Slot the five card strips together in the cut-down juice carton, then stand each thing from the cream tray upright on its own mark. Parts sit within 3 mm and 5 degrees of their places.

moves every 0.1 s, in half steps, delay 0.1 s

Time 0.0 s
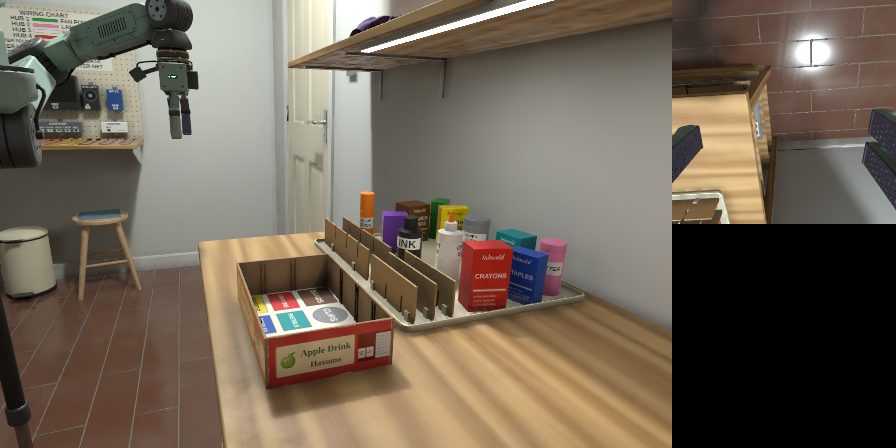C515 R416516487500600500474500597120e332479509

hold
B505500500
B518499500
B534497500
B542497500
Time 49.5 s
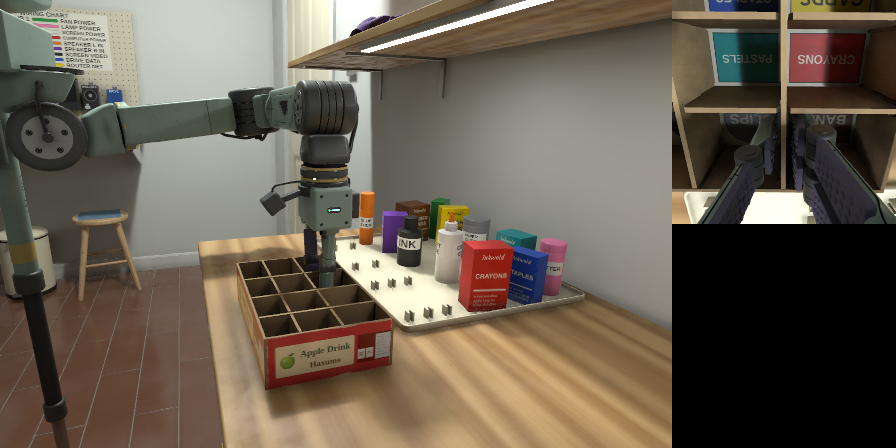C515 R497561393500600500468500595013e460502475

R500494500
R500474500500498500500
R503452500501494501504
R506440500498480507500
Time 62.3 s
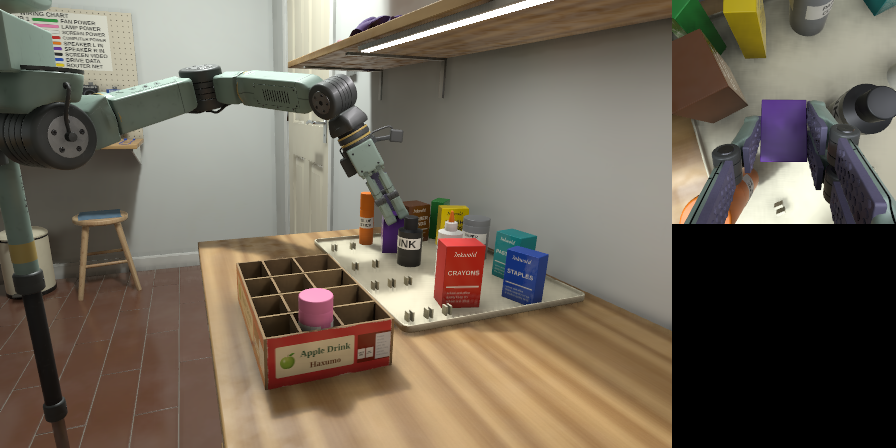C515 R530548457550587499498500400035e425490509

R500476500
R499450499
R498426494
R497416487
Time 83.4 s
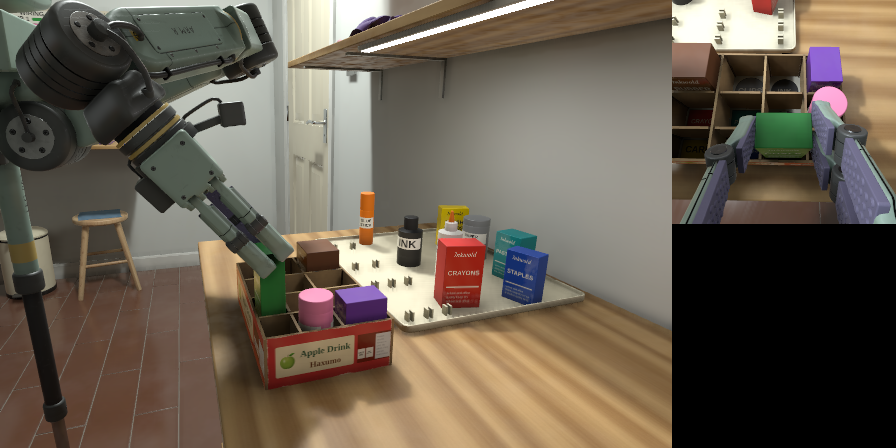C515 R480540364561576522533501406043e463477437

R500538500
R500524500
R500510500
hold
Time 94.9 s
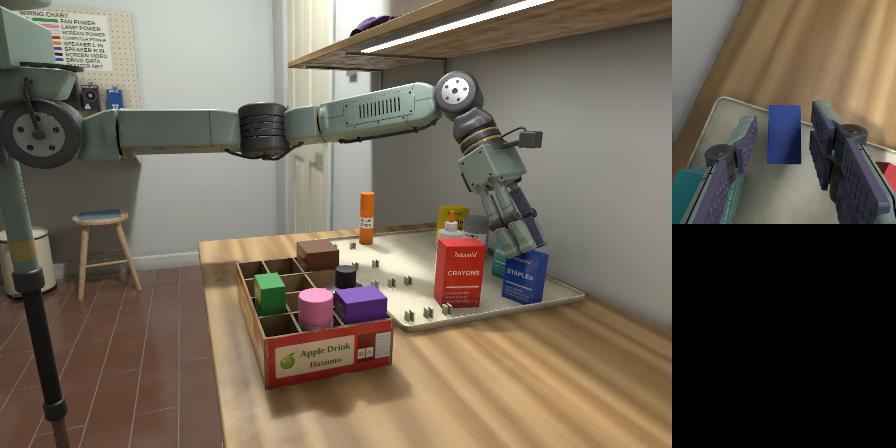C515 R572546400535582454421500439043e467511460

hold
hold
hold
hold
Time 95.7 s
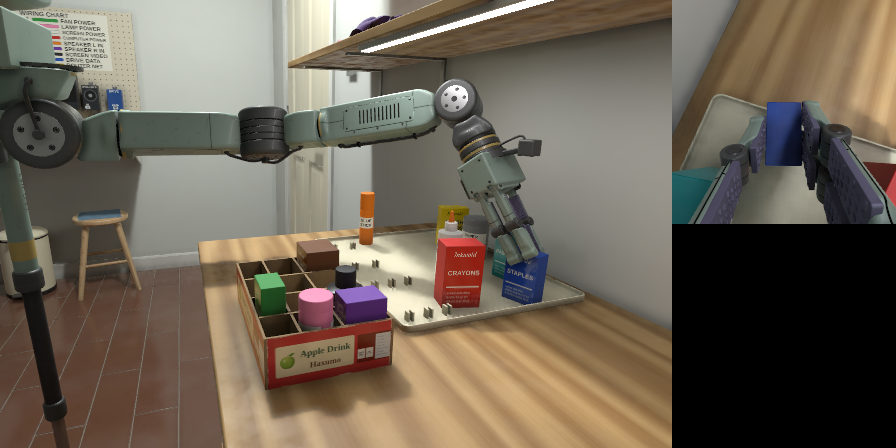C515 R571548400535582454421500439027e466512460

R476448473498500494500
R455452449492502485500
R440462435488502481500
R431468431487502482500
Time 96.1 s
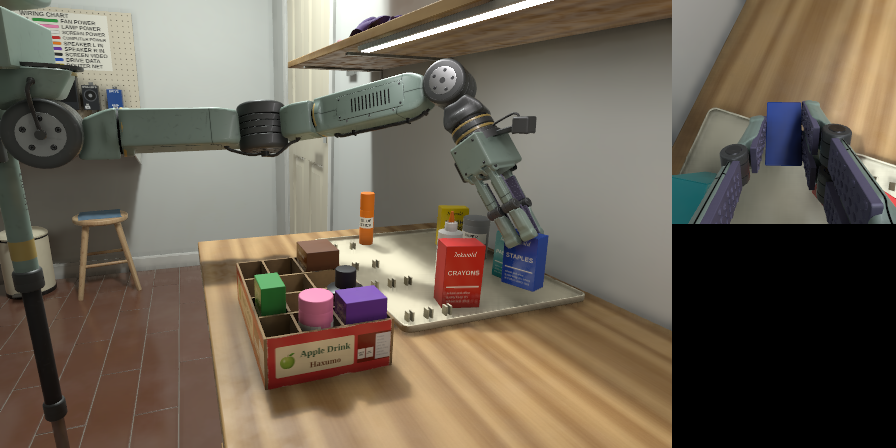C515 R565538393541577452421504439027e463511469

R422468436490502485500
R413466447491502490500
R407462467496504496500
R405460486500504503500
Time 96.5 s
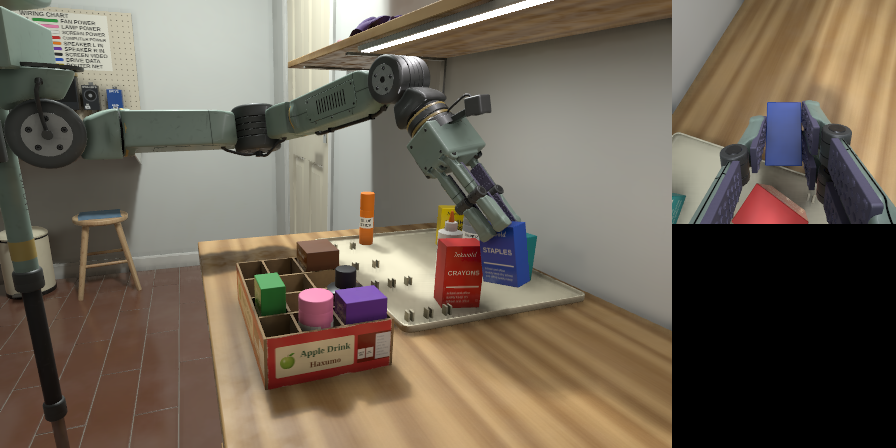C515 R547531380548569446421508439027e458510479

R402460498505504509500e480472531
R399460507508504512500e480470529
R402460510508506512500
R402460510508506512500
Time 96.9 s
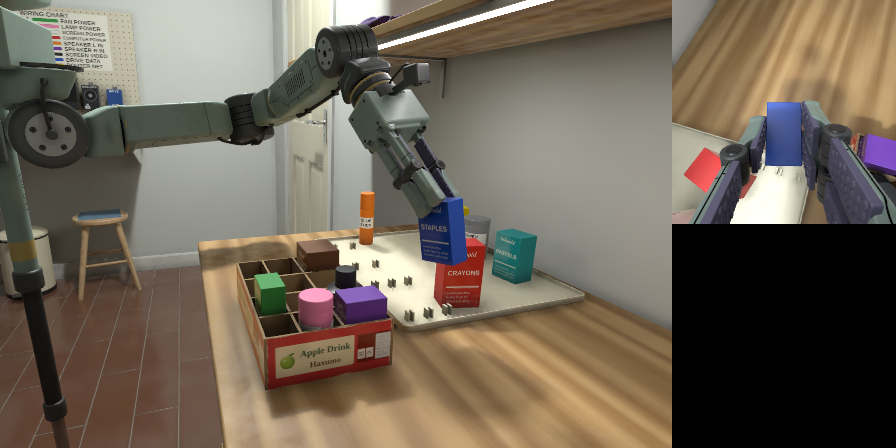C515 R528524380544573448419507441027e455505485

R399466509508506512500
R396474506508510512500
R394488503505514509500
R395502499504518504500
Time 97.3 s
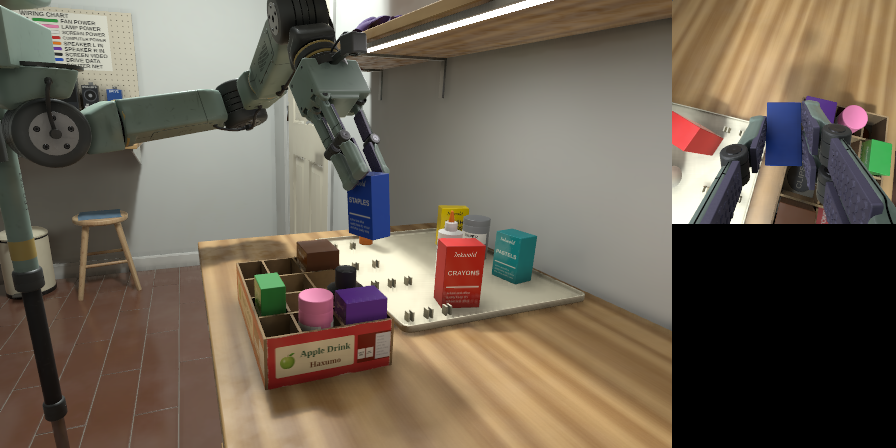C515 R506517381536579450416503446027e450498490

R398518494501524501500
R401530491500526500500
R421546492501524501500
R442560492502518506500
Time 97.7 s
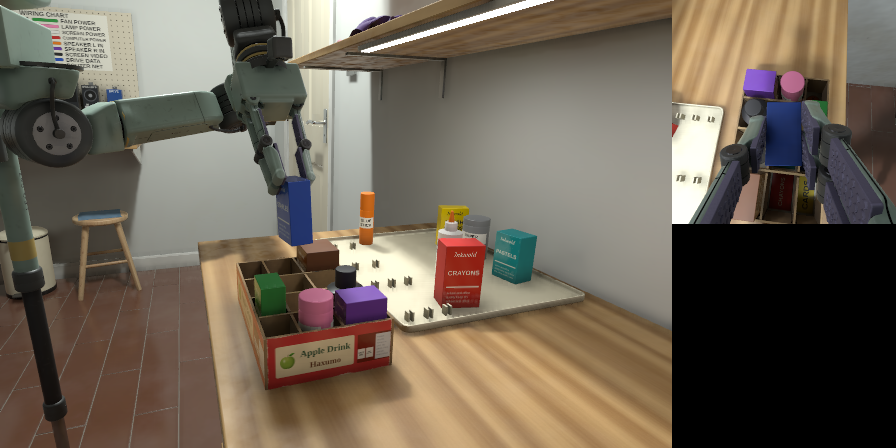C515 R484520380527580446409504459027e445501496

R473558494504510507500
R495546497502504506500e506530495
R501524499e504520496
R500508500501500501500
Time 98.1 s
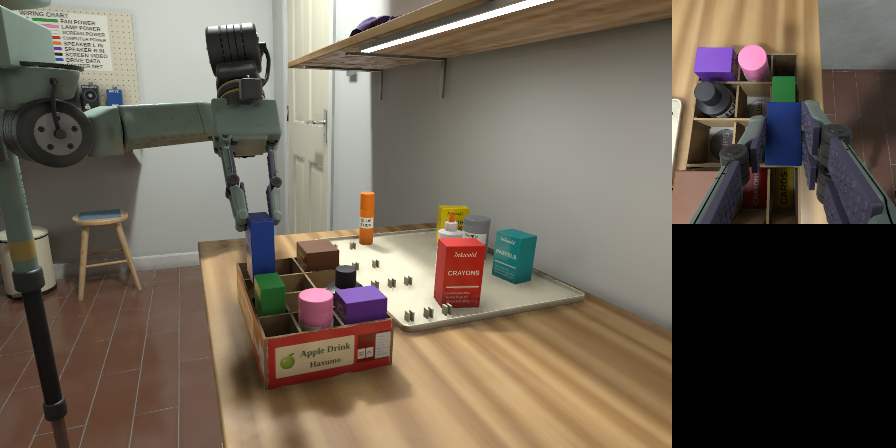C515 R476533379519582446405500467027e445509497

hold
hold
R501508501
R499520501
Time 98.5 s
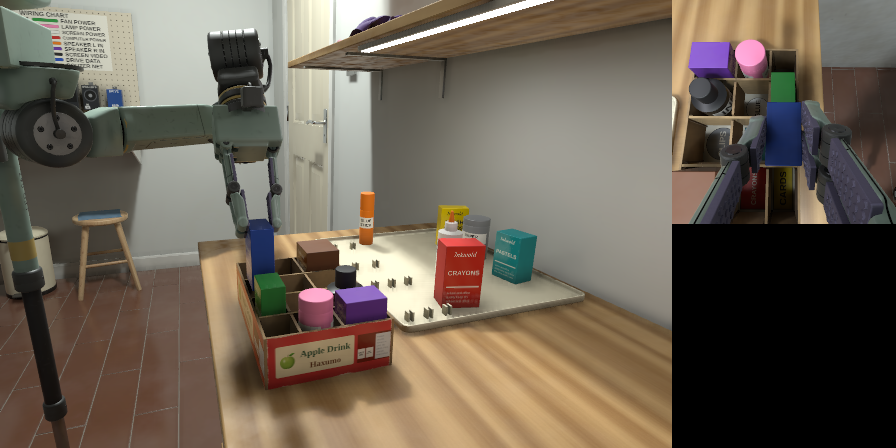C515 R476533379519582446405500467027e445509496

R499532501
R499542501
R500548500
R500550500
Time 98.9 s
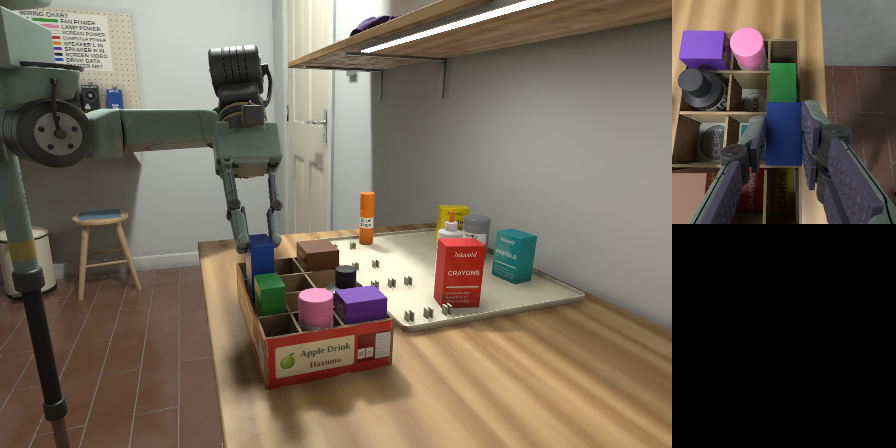C515 R476541379519582446405500467027e444514498

R500538500
R499524501
R499510501
hold
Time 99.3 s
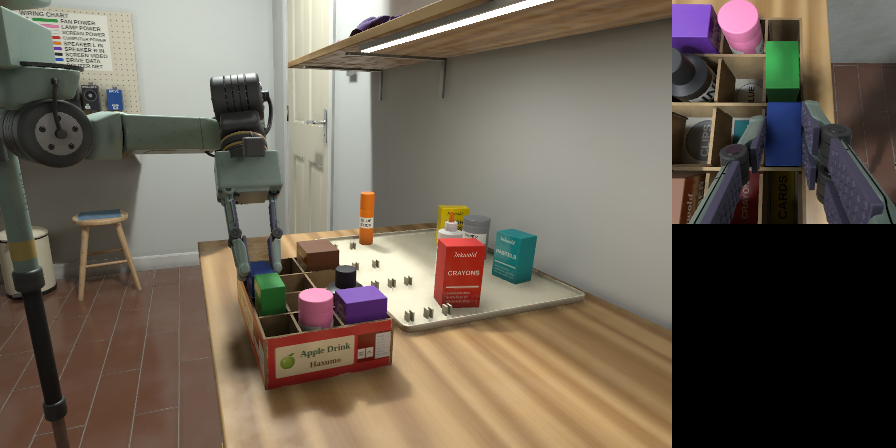C515 R476548379519582446405500467027e443517498

hold
R500502500501500501510
R500502500500500500506
R500500500500500500500
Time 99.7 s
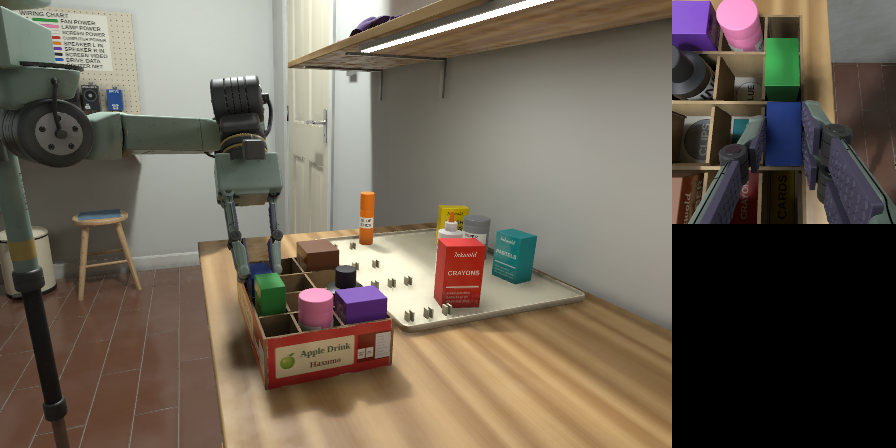C515 R476548379519582446405500467033e443517498

hold
R501486499
R501464499
R509454508500498500500
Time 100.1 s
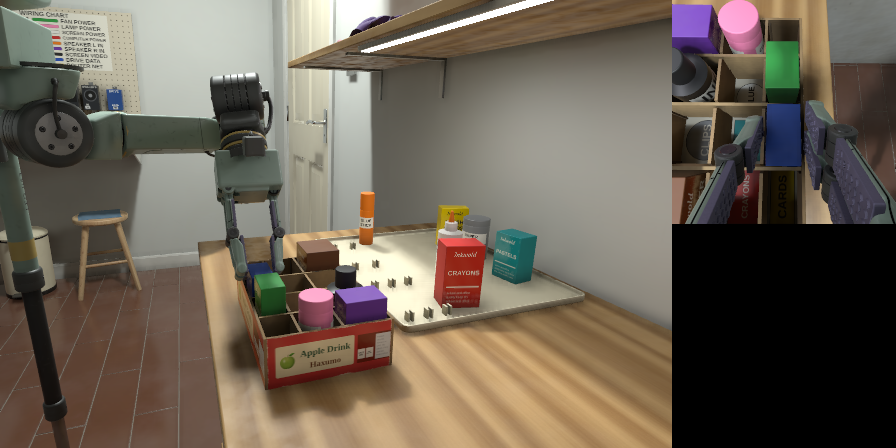C515 R476545379519582446405500467033e444515498

R526460520500496500503
R549476537500492500505
R570490552500488500500
R584498562500486500503
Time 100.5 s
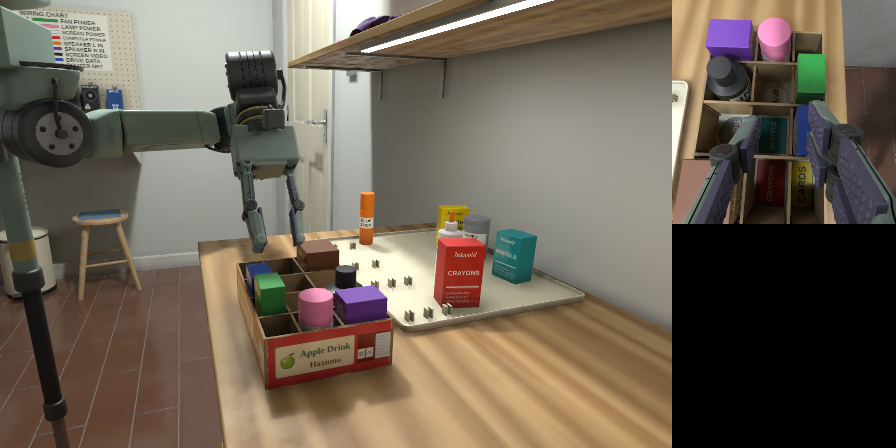C515 R486539386522582447408500462038e441513500

R590500565500486500500
R590498565500486500504
R590498565500486500500
R588498566501484499504
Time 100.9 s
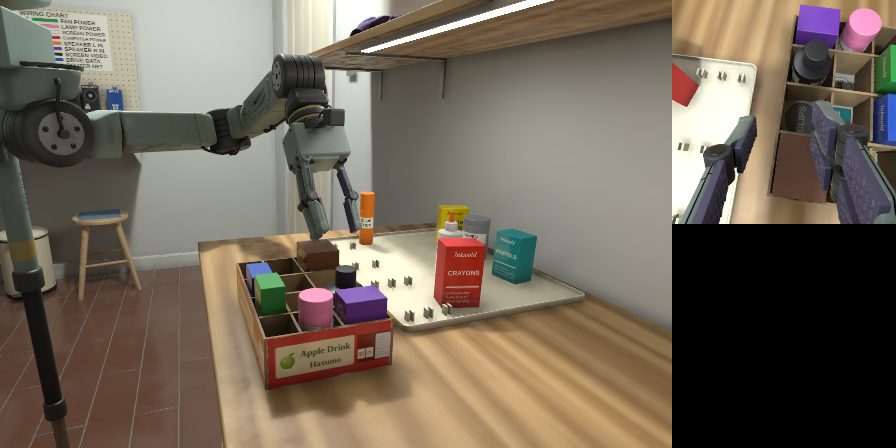C515 R505539400526582449412499453045e439514502

R589498568501484499500e501504499
R588498566501486499504
R590498565501484499500
R590498565500484497504
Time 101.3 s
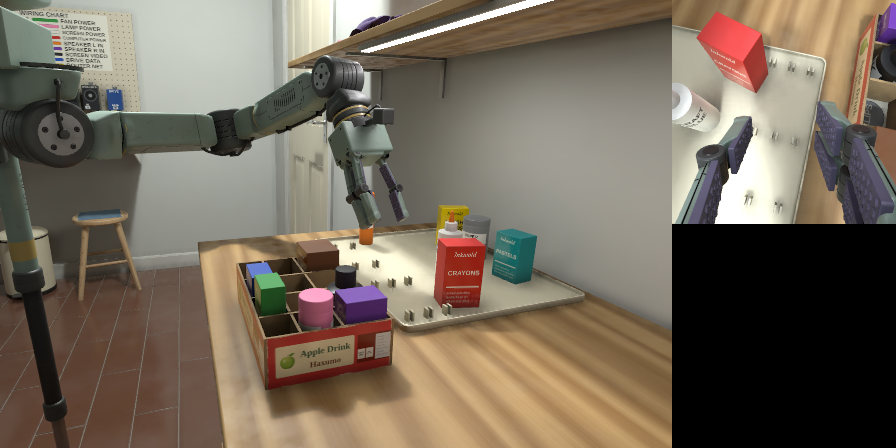C515 R524538415532582453418500443052e440514501

R590498565499484499500
R591498566500484500503
R588496563501486499500
R592496565501484499504
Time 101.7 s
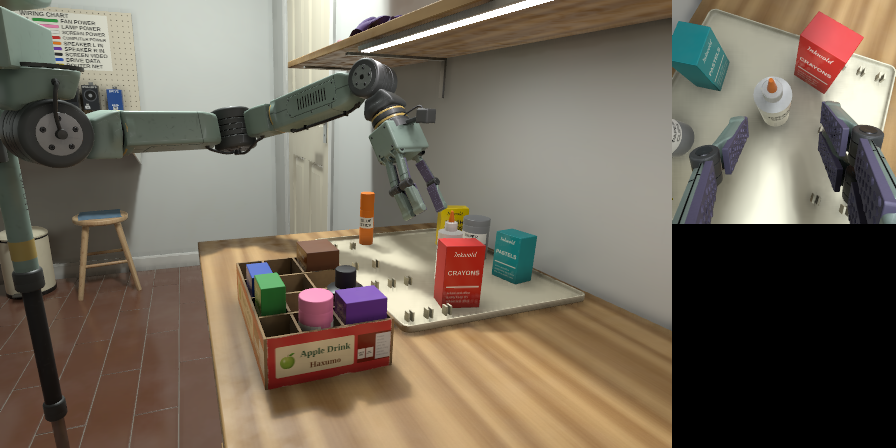C515 R541538428536582456423499436058e443513499

R590498565500484497500
R587500562500486497504
R584500562501486499500
R569506548501488499500
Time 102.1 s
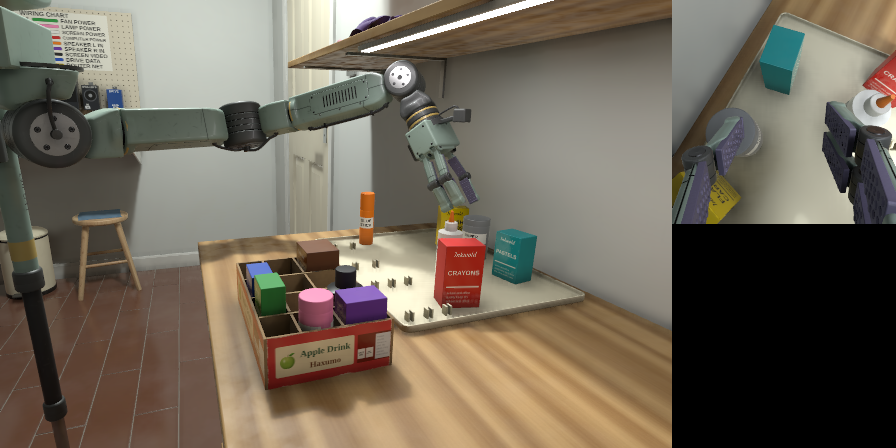C515 R562538443540582460431499428065e452509488

R549514534503490497500
R527514519
R511506506
hold
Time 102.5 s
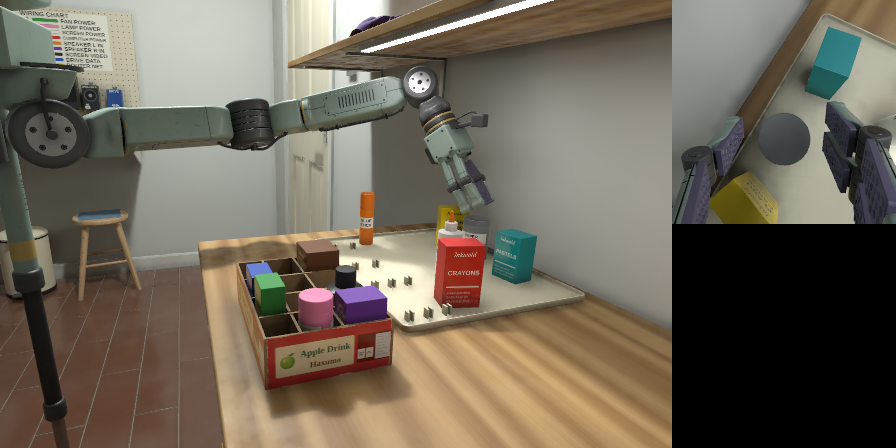C515 R569540449543582462434500425065e456509483

hold
hold
R500520497499498499500
R499536496
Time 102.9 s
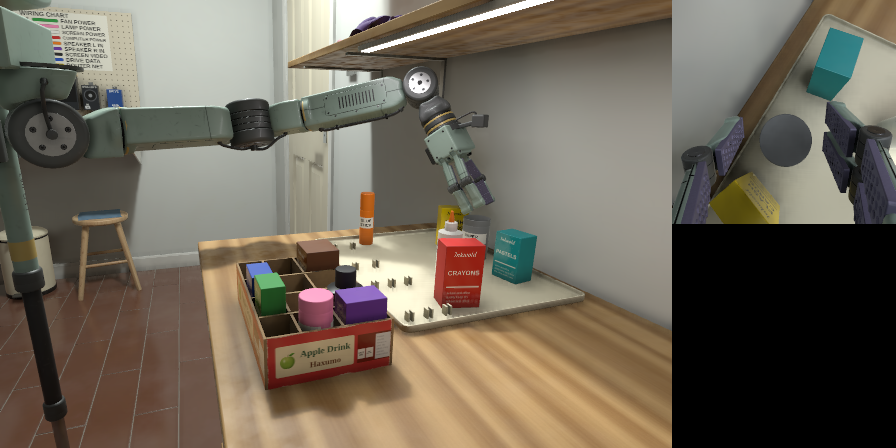C515 R569541448544582463435500424065e455510484

R499540499
R500530500500500500474
R500518500
R500508500
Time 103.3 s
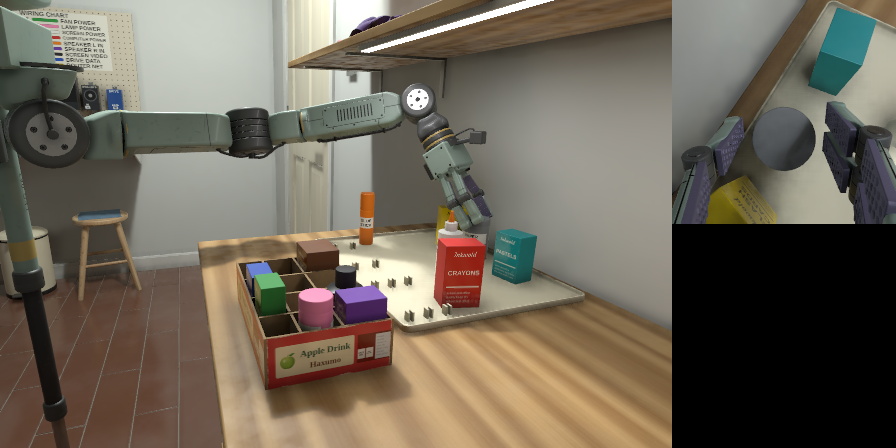C515 R569548448544582463435500424061e454514485

hold
hold
hold
hold
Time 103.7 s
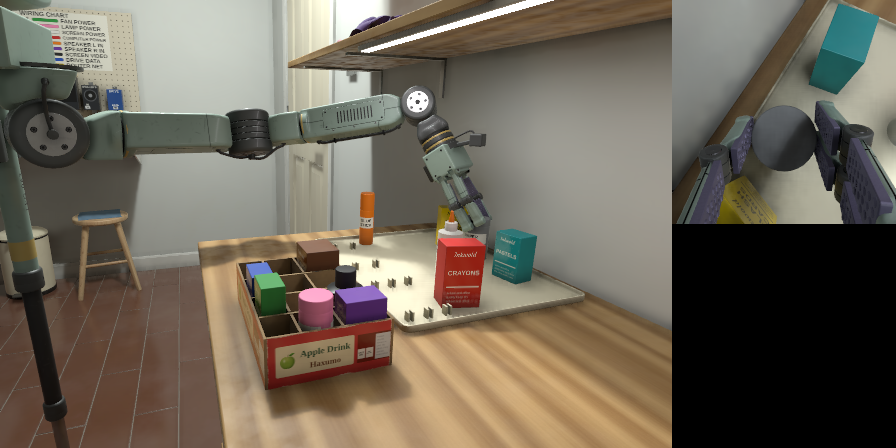C515 R569549448544582463435500424049e454514485

hold
R490480495502502496500
R474462488502502493500
R445456477503504492500
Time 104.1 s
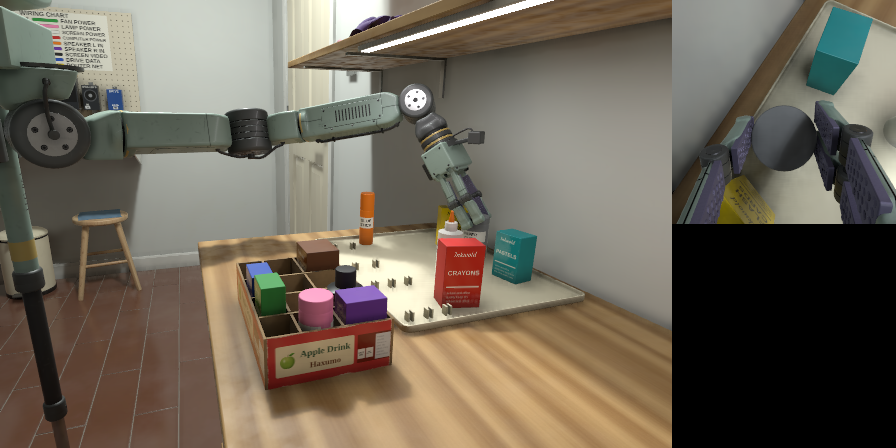C515 R567545447546581463434503425048e452513488

R420460464503506492500
R409466458503508492500e448500559
R406466455503508495500e450500549
R406466455503508495500
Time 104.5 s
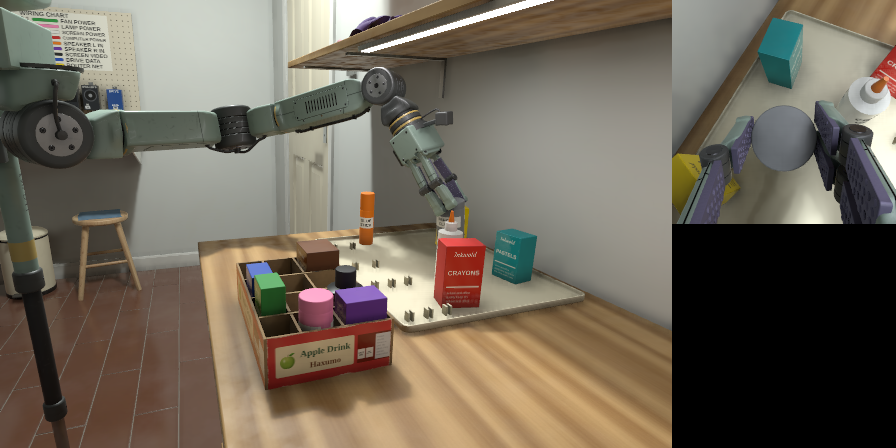C515 R548537438550579464432510428048e440512501

R409466455502508493500
R407468449502508493500
R411468445502508496500
R417470437500508500500
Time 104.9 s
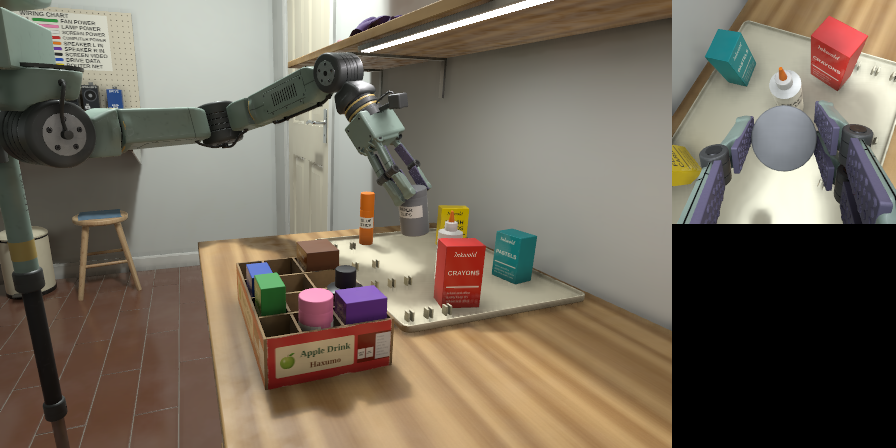C515 R531531429552577463429515431048e433510507

R422472427498506504500
R430474418497506508500
R437478414496506511500
R439478410498506513500
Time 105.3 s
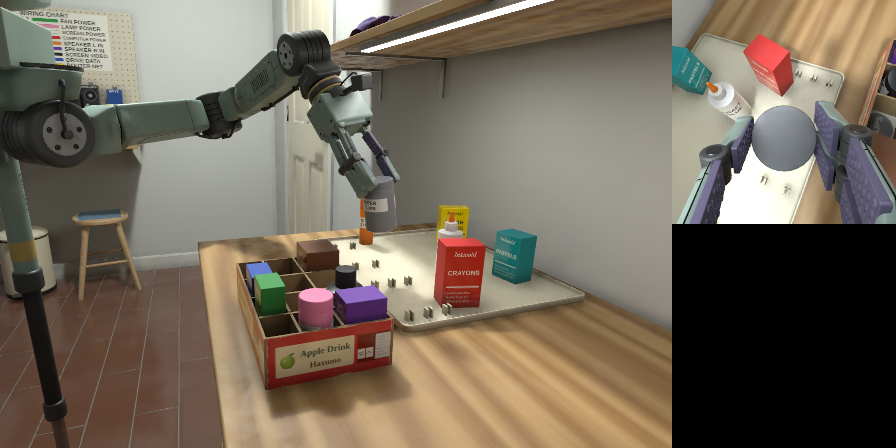C515 R513525411547579460425510434048e434503506

R442480410496506511500
R442484410496506511500
R447496416496508511500
R463518434497510508500
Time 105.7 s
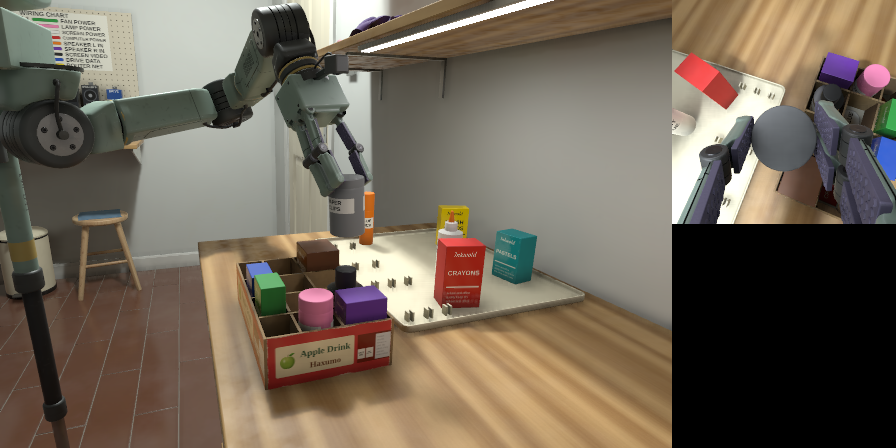C515 R502522394539581457422504437048e440498500

R483542459498512507500e522532486
R496554480498510504500
R501552492499508501500
R500532497
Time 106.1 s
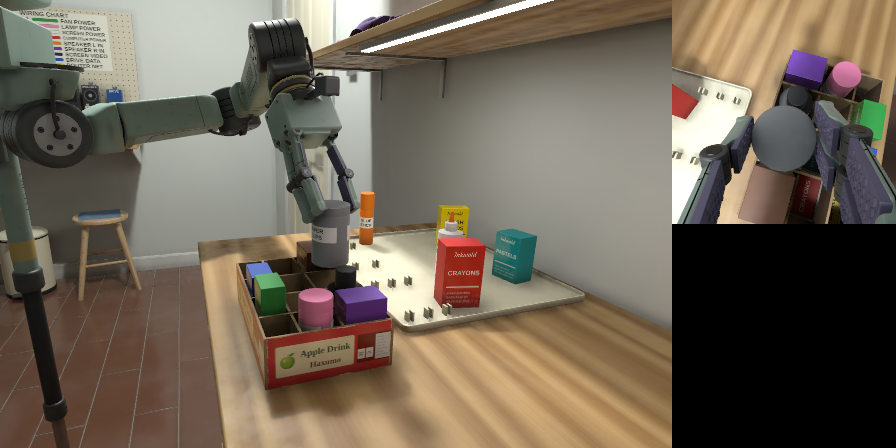C515 R499532386532582453418500443048e446504496

hold
hold
hold
hold
R500508500501500499500
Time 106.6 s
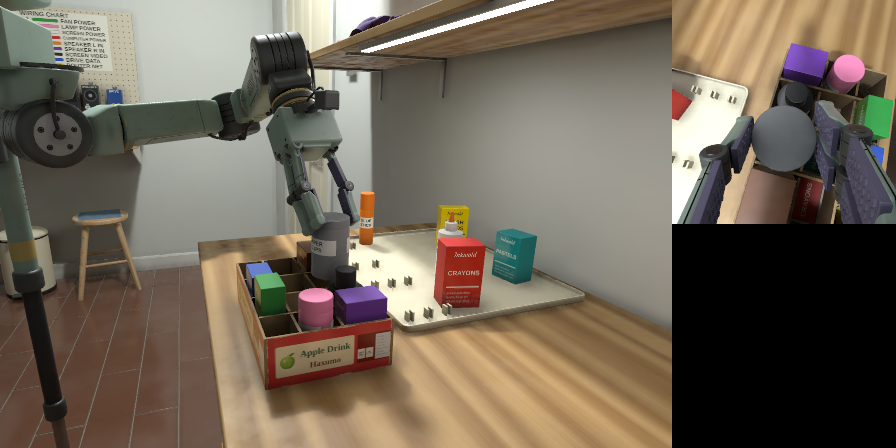C515 R499533386532582452417500444048e445505496

R500520500
R501534499
R501544501
R499550501
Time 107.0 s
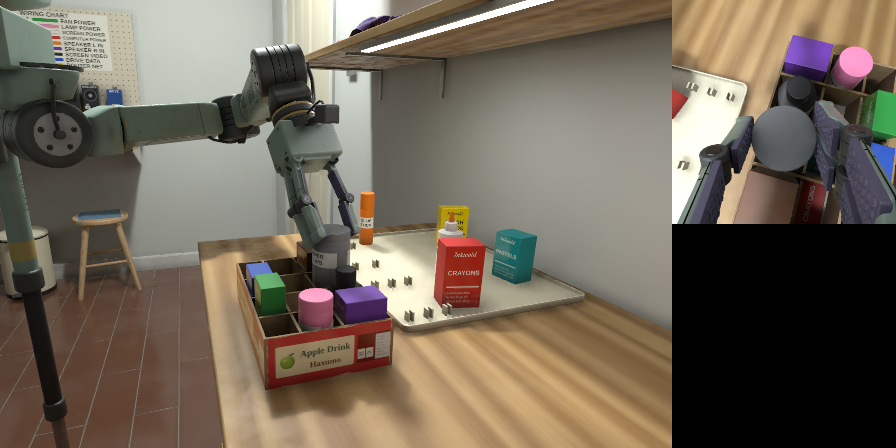C515 R499540386532582453417500444048e445508496

R499550501
R500536500
R500524500
hold
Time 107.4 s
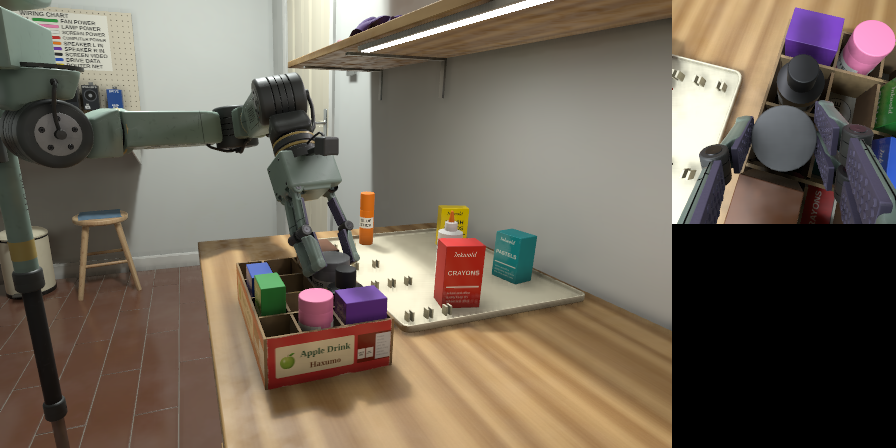C515 R499549386532582453417500444048e445512497

R500502500
hold
hold
R500500500500500500510
R500500500500500500507
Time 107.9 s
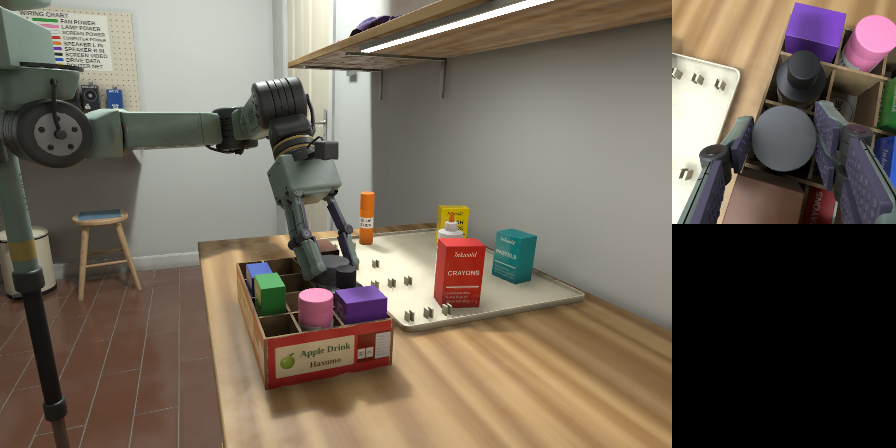C515 R499549386532582453417500444050e445512497

hold
hold
R500486500
R503462500
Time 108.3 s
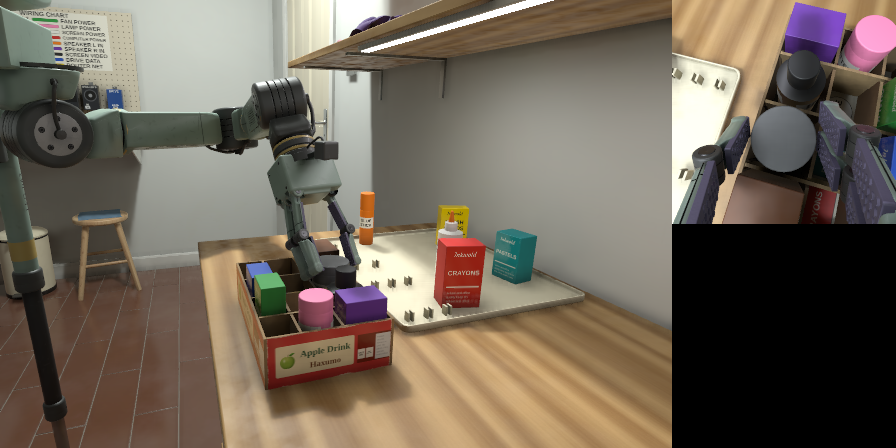C515 R499548386532582453417500444056e445512497

R517446507500492500500
R543442518500478500500
R561452526499468499503
R570464531499462499500
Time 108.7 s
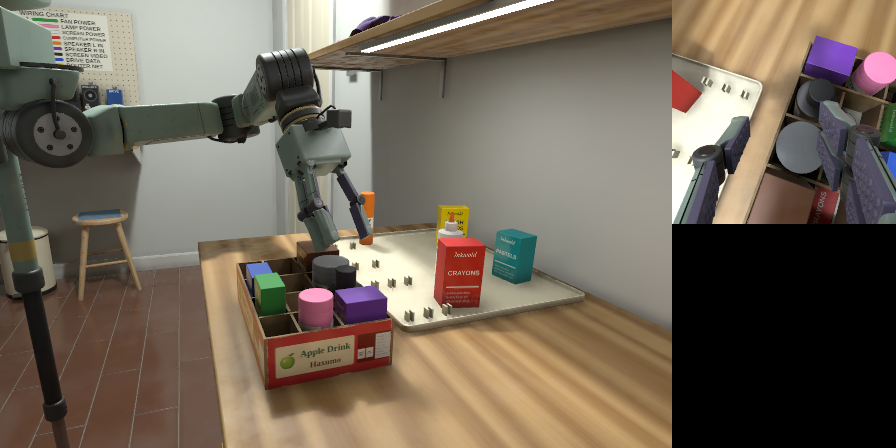C515 R507536389539582457426500433056e446504495

R572480533499462499500
R570488531497462497500
R570492531497462497500
R569492533500462497500
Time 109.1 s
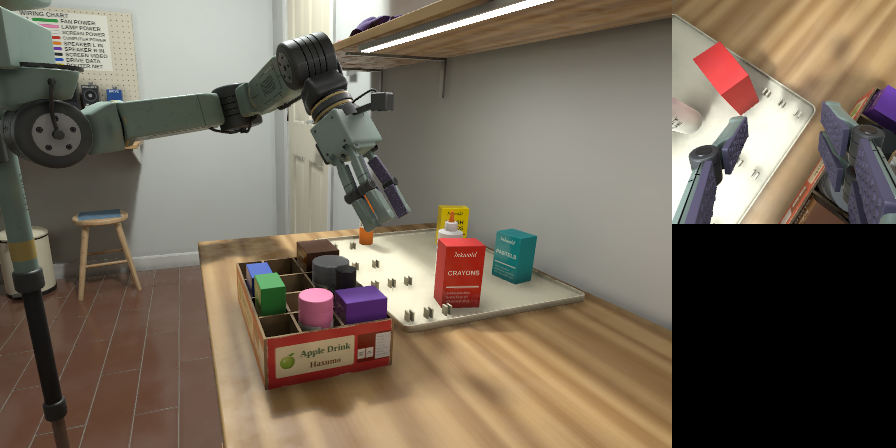C515 R520533395549581467445500417058e447500493

R572494533500462497503
R569498533500462497500
R572498533499462496504
R569498533499462496500
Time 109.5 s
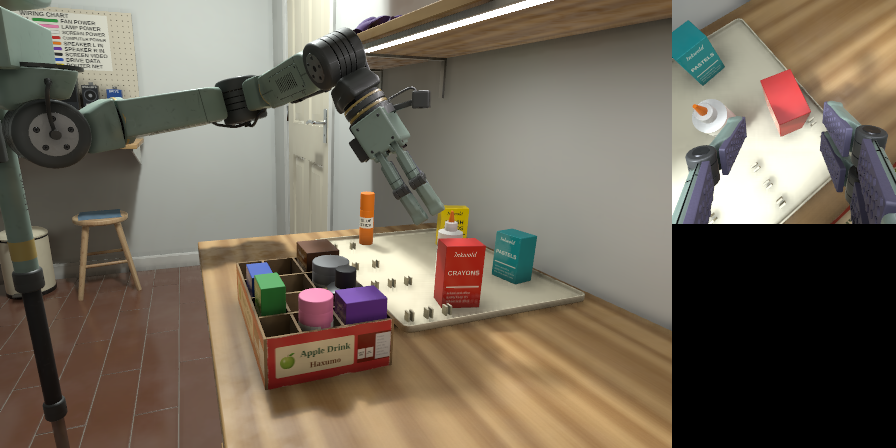C515 R538532403558580484473500404063e452496487

R569500533500462497500
R569500533500462497500
R569500533502462496500
R569502533502462496500
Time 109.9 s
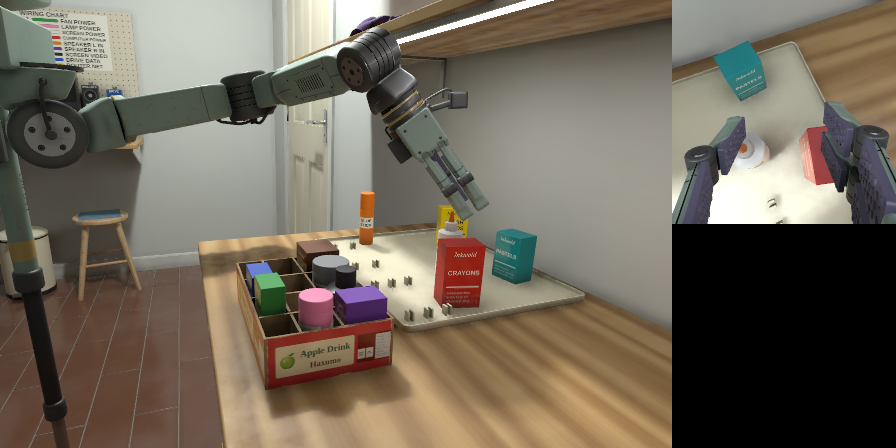C515 R551532409561579499498500400063e455495481

R568504531500462497503
R568506531500462497500
R568510531502462496500
R569520533502462496500
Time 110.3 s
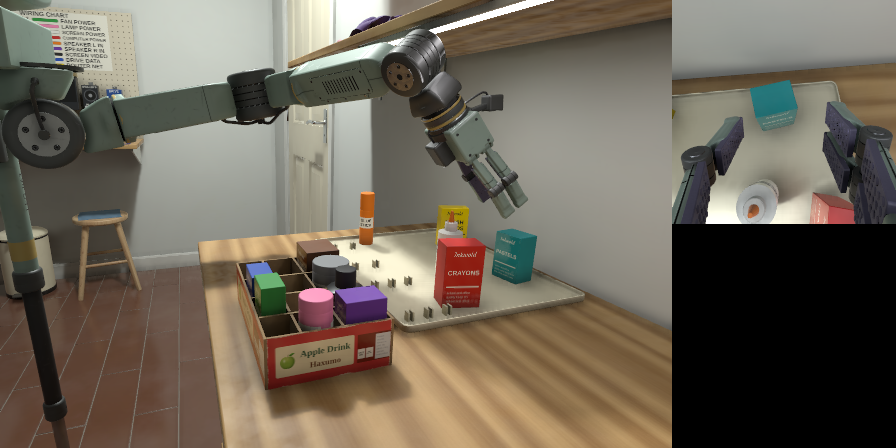C515 R567533417560578519530500405066e463495465

R558528526502468496500
R539536517501478499500
R518530508501490499500
R505516503
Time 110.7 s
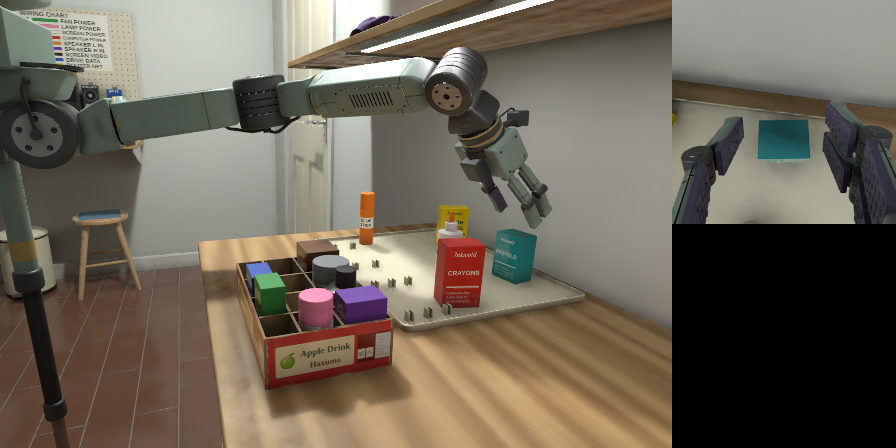C515 R576539421556577529546500411066e467498454

hold
hold
hold
R501518499
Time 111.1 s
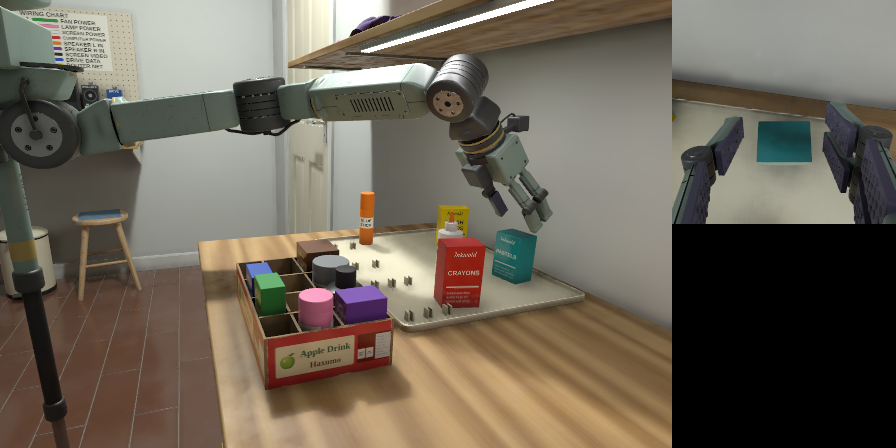C515 R577540421557577529546500411066e467499454

R501534499
R499538499
R497528500500500500474
R500516500
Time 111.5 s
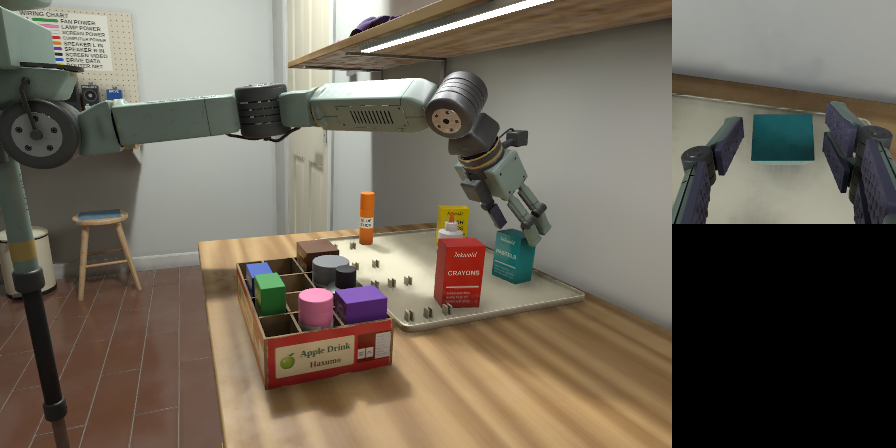C515 R576547421557577529546500411065e467502455

R501506499
hold
hold
hold
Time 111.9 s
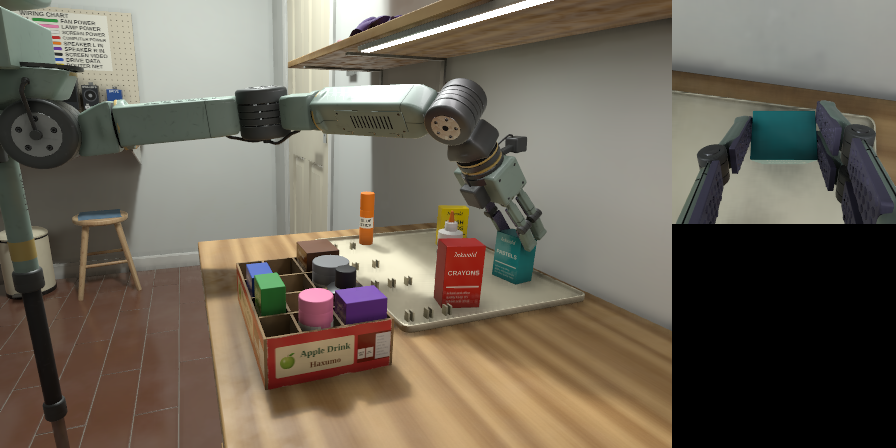C515 R577547421557577529546500411050e467502455

hold
hold
R496476498
R489450494500502497500
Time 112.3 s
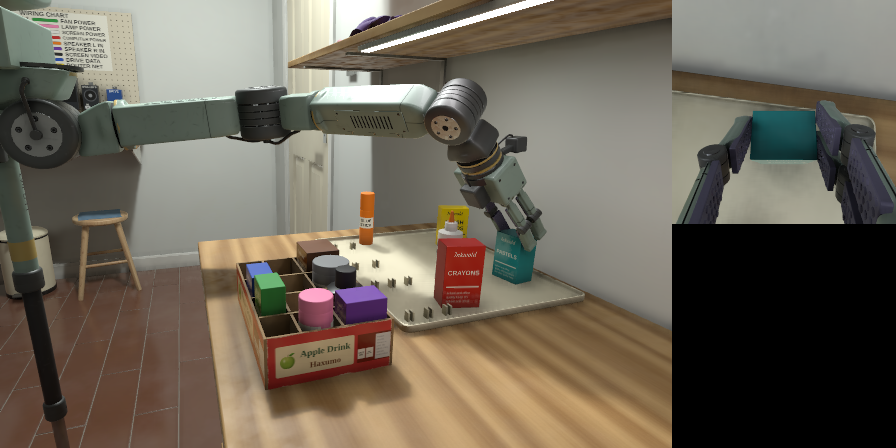C515 R576546421557577529546500411050e467501455

R473430481498506494500
R457424469495508491500
R444424461494510490500
R435426456494512487500
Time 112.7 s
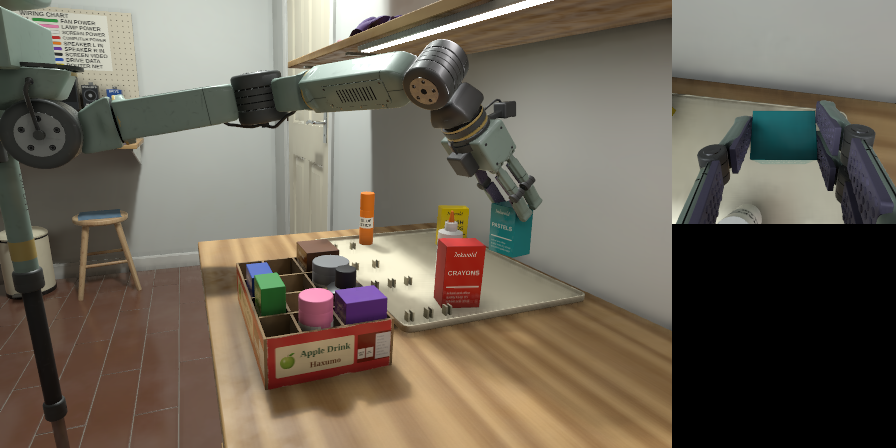C515 R568530415564574524540494409050e464493463

R428434452494512490500
R425446449495508494500e484478525
R420460446499506499500
R414474442501504501500
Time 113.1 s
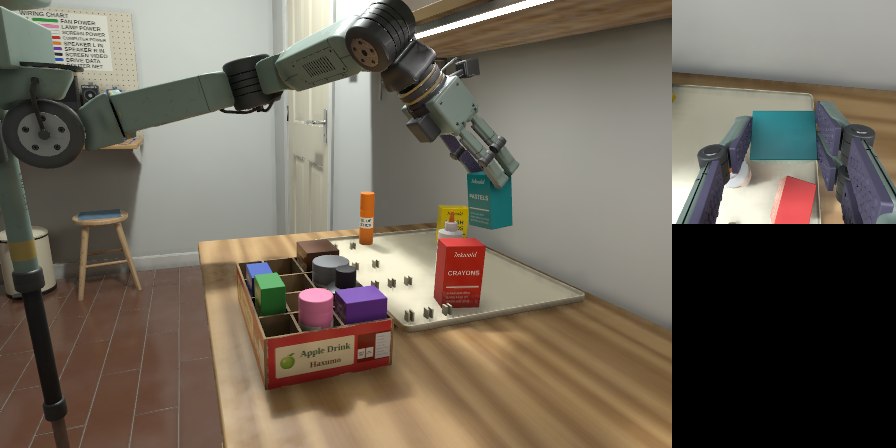C515 R552518404569570516533489406050e460488469

R411486442501502504500
R410492441504500507500
R408498445504500507500
R403500447502500506500
